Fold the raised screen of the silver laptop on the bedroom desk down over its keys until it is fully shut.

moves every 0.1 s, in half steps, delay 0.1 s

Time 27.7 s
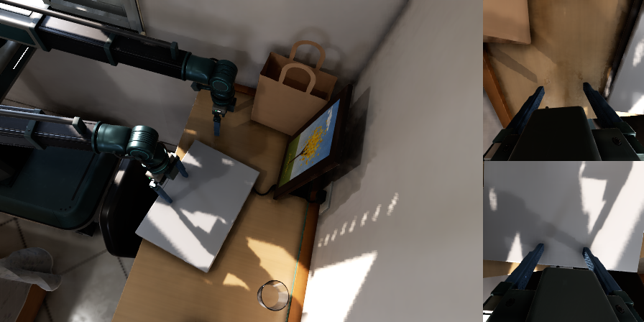C567 R475739327525596487455500411080e433679339 L505742386499600500474500403080e481679394

R496452500e496460502 L498452501e502460499
R498440501e495454503 L497440499e502454499
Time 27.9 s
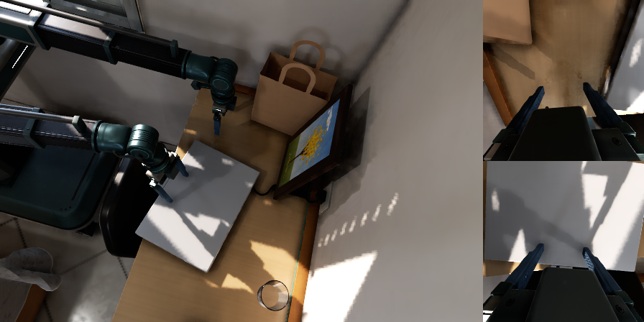C567 R475737327525596487455500411080e434676339 L505739386499600500474500403080e481676394

R498436501e493454503 L499436498e502454499
R498438501e495454503 L500436500e502454499
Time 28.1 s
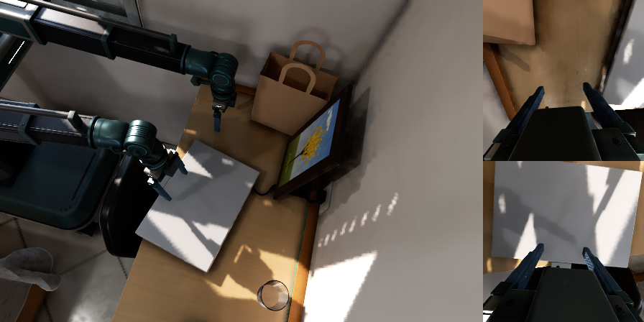C567 R475732327525596487455500411080e433671339 L505734386499600500474500403080e481671394

R498440501e498454501 L498438501e502454499
R500440500e500456500 L498436501e500456500
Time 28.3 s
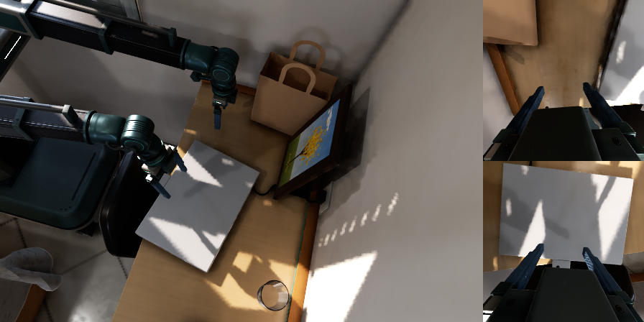C567 R475728327526596487455500411080e433666339 L505731386499600500474500403080e481666394

R500440500e500456500 L498438501e502456499
R497440499e500454500 L498438501e502454499
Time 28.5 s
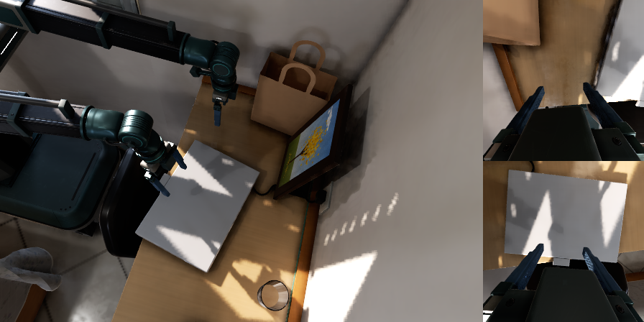C567 R475722327526596487455500411080e433661339 L505724386499600500474500403080e481661394

R497448499e504454498 L498446501e502454499
R497462499e505464497 L497460499e502464499
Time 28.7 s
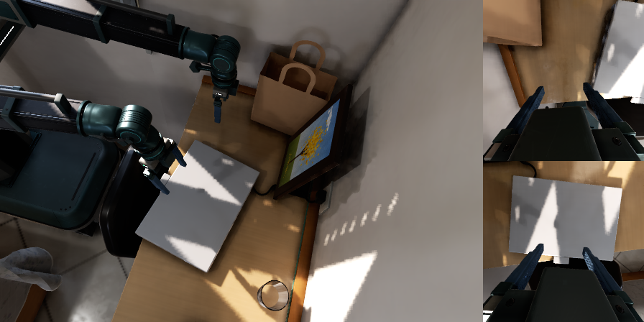C567 R475716327526596487455500411080e433656339 L505719386499600500474500403080e481656394

R500480500e504482498 L499478498
R498494501
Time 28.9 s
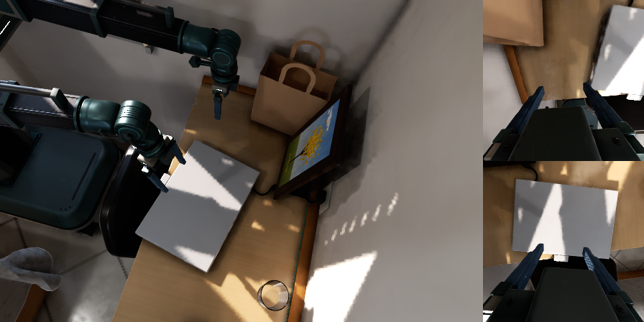C567 R475712327525596487455500411080e433652339 L505715386499600500474500403080e481652394

hold
hold
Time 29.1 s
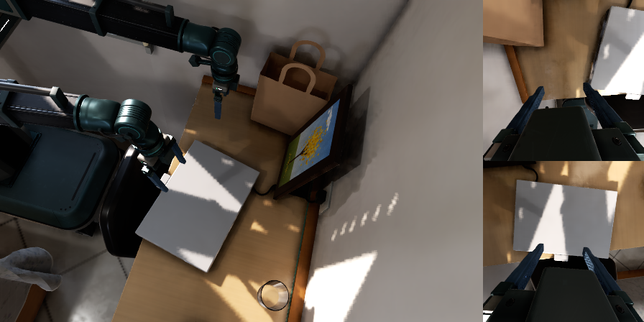C567 R475712327525596487455500411080e434652339 L505715386499600500474500403080e481652393

hold
L498496501
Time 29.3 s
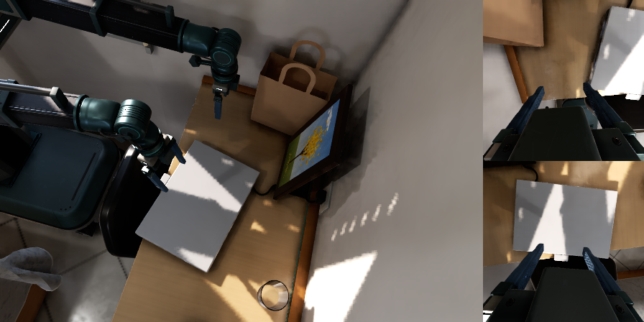C567 R475712327525596487455500411080e433652339 L505715386499600500474500403080e481652393

hold
hold
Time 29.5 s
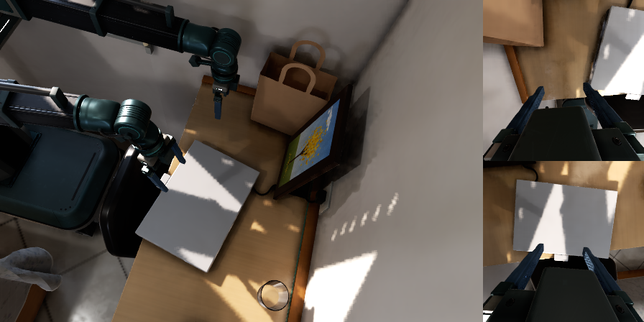C567 R475712327525596487455500411080e433652339 L505715386499600500474500403080e481652393

hold
hold
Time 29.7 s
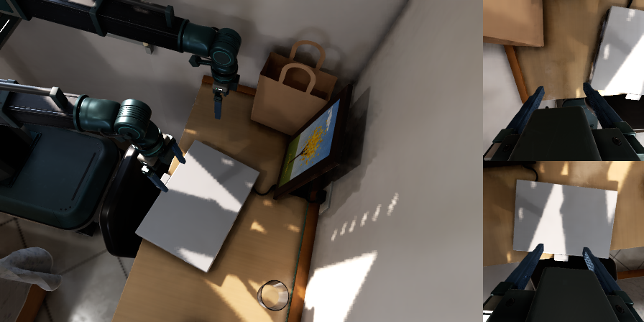C567 R475712327525596487455500411080e433652339 L505715386499600500474500403080e481652394

hold
hold
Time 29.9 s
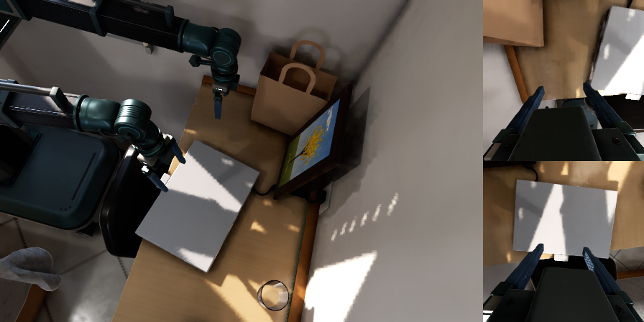C567 R475712327525596487455500411080e433652339 L505715386499600500474500403080e481652394

done
